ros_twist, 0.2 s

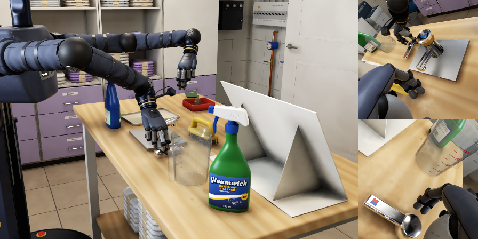R 586 -203 913, 0 1 -100, 50 -86 -1, 57, tips 15 11 125, 24 83 126, 6 83 125, -10 40 66, -22 39 59. L 644 171 1052, 0 0 -100, 18 98 0, 38, tips 15 -21 124, 24 -73 126, 6 -73 125, -10 -40 66, -22 -39 60. Base. Camera 743 -1386 1382, -7 95 -30, 100 8 0

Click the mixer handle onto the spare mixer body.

right_twist: {linear: {x: 0.000, y: 0.005, z: -0.056}, angular: {x: 0.00, y: 0.00, z: 0.07}}
right_gripper: {position: 0.049}
right_thumb: {thumb_x: -0.005, thumb_y: 0.003, thumb_z: 0.000}
right_index: {index_x: 0.000, index_y: -0.016, index_z: 0.000}
right_middle: {middle_x: 0.000, middle_y: -0.012, middle_z: 0.000}
right_ring: {ring_x: 0.000, ring_y: 0.000, ring_z: 0.000}
right_little: {little_x: 0.000, little_y: 0.000, little_z: 0.000}
left_twist: {linear: {x: 0.000, y: 0.000, z: 0.000}, angular: {x: 0.00, y: 0.00, z: 0.00}}
left_gripper: {position: 0.038}
left_thumb: {thumb_x: 0.000, thumb_y: 0.000, thumb_z: 0.000}
left_index: {index_x: 0.000, index_y: 0.000, index_z: 0.000}
left_middle: {middle_x: 0.000, middle_y: 0.000, middle_z: 0.000}
left_ring: {ring_x: 0.000, ring_y: 0.000, ring_z: 0.000}
left_little: {little_x: 0.000, little_y: 0.000, little_z: 0.000}
cmd_vel: {linear: {x: 0.000, y: 0.000}, angular: {z: 0.00}}
